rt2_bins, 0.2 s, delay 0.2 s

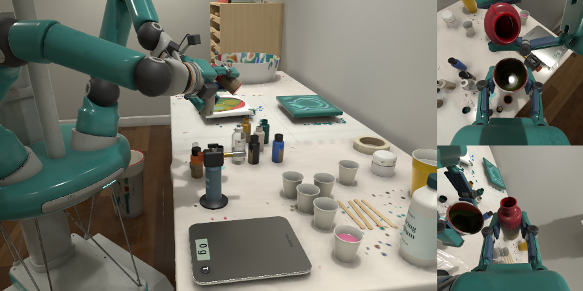R 575 197 287, 3 98 -20, 58 15 80, 34. L 525 179 230, 79 0 -62, 0 -100 -1, 47. Camera 1044 -456 473, -55 73 -41, 80 60 -1

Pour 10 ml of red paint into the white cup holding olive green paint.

0 127 128 130 134 102 129 170 128 128 128 128 128 128 136
